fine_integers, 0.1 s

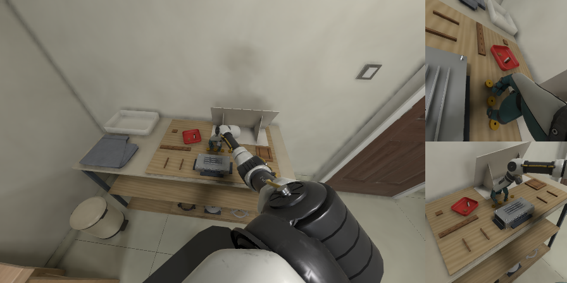R 541 -473 42, 0 0 -100, 98 20 0, 38, tips 15 20 125, 24 74 126, 6 73 125, -10 40 67, -21 39 60. Base. Head -39 45. Camera 54 -56 760, 54 -44 -71, -63 -78 0
54079,-47341,4240,19859,24335,2,3830,1511,2033,12462,2411,7380,12572,648,7346,12546,-989,4032,6651,-2141,3918,5988,0,0,0,-6806,7923

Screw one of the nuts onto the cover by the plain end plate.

54225,-47471,2795,19852,24313,8,3785,1513,2044,12381,2350,7396,12523,645,7305,12594,-991,4030,6655,-2118,3921,5998,-8,-15,3,-6802,7922
